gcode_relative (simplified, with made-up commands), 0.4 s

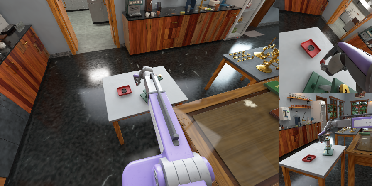R 755 20 204, 0 1 -100, 93 37 0, 0, tips 15 35 121, 16 63 122, 7 33 70, -8 29 64, -17 31 56. Base. Head -12 49. Camera 33 155 920, 64 -14 -75, -21 -98 0

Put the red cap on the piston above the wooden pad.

G91 G1 X3.1 Y-67.0 Z66.5
